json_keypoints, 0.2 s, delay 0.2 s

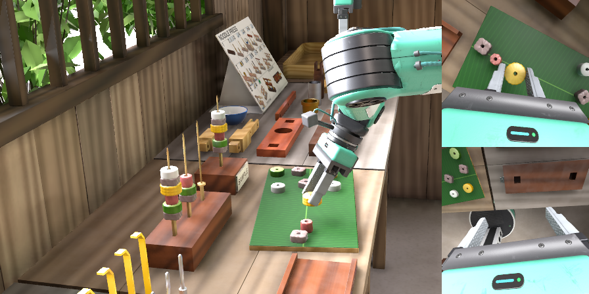R 472 -382 309, 0 0 -100, 0 -100 0, 110. L 536 81 71, 47 15 -87, 30 -96 -1, 38. Camera 476 1330 608, 18 -93 -32, -98 -17 -6
{"right": {"points": [471.8, -381.6, 429.4, 471.6, -316.6, 309.4, 471.5, -446.6, 309.4]}, "left": {"points": [479.0, 62.5, 175.3, 544.3, 53.1, 70.9, 527.1, 108.5, 71.3]}}

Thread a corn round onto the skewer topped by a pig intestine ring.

{"right": {"points": [471.7, -381.5, 429.5, 471.4, -316.5, 309.5, 471.4, -446.5, 309.6]}, "left": {"points": [545.3, 95.4, 245.1, 607.7, 78.0, 140.2, 597.9, 133.9, 140.4]}}
